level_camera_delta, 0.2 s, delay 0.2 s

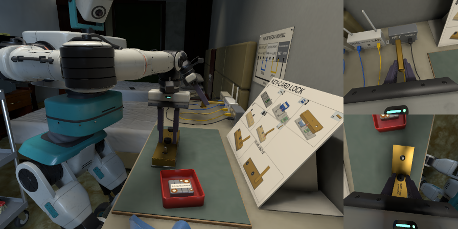R -3 285 627, 0 100 0, -99 0 15, 36. L 185 240 1005, 57 82 -5, -9 0 -100, 21. Base. Camera 344, 1 30 95, 100 -4 0

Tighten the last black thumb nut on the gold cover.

R500500500500441500497 L500500500500500500490 B500500500
